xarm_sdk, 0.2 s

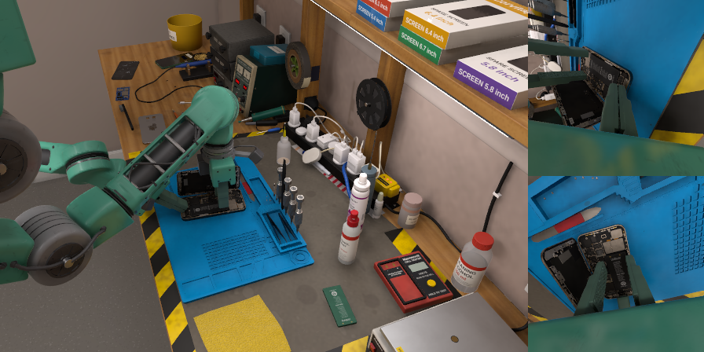R 397 -170 25, 0 0 -100, -40 -92 0, 32. L 328 -132 13, 68 -30 -67, -61 27 -74, 0. Base. Camera -8 -825 713, 49 61 -63, 78 -62 1
right.set_servo_cartesian([396.9, -169.8, 25.0, -179.7, 0.1, -23.7])
right.set_gripper_position(261)
left.set_servo_cartesian([328.0, -131.6, 12.7, -132.1, -0.2, -113.8])
left.set_gripper_position(0)
base.move(0.0, 0.0, 0.0)

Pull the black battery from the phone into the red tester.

right.set_servo_cartesian([393.0, -168.9, 22.0, -179.8, 0.3, -23.7])
right.set_gripper_position(368)
left.set_servo_cartesian([325.5, -129.5, 1.9, -133.1, -0.2, -113.8])
base.move(0.1, -0.1, 0.0)
